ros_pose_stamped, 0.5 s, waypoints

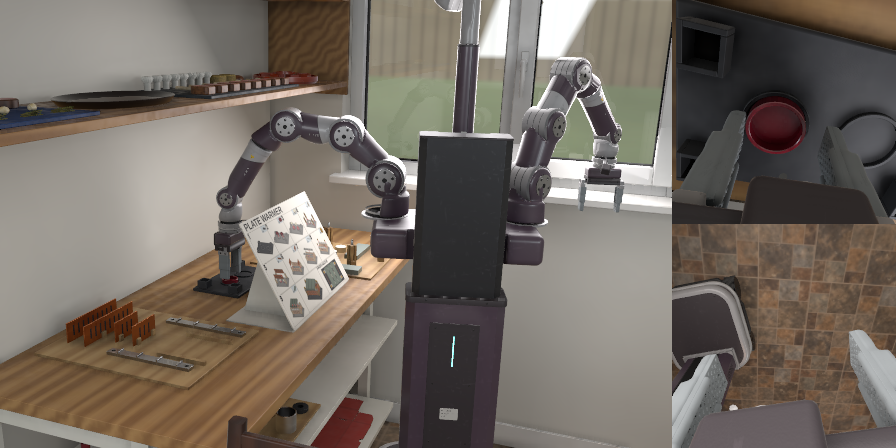R 303 -450 236, 0 0 -100, 0 -100 0, 94. L 82 635 45, -1 1 -100, 97 -24 -1, 57. Base. Camera -1830 148 717, 96 9 -26, 10 -99 2
right_pose: {position: {x: 0.3026, y: -0.4504, z: 0.2359}, orientation: {x: 1.000, y: 0.000, z: 0.000, w: 0.000}}
right_gripper: {position: 0.0940}
left_pose: {position: {x: 0.0820, y: 0.6354, z: 0.0452}, orientation: {x: -0.789, y: -0.615, z: 0.003, w: 0.007}}
left_gripper: {position: 0.0570}
base: {forward: 0.0000, left: 0.0000, turn_left: 0.000}

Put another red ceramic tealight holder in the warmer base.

right_pose: {position: {x: 0.3033, y: -0.4503, z: 0.2358}, orientation: {x: 1.000, y: 0.000, z: -0.001, w: 0.000}}
left_pose: {position: {x: 0.2056, y: 0.6107, z: 0.0705}, orientation: {x: -0.701, y: -0.713, z: 0.001, w: 0.007}}
left_gripper: {position: 0.0600}
base: {forward: -0.0001, left: -0.0002, turn_left: 0.000}
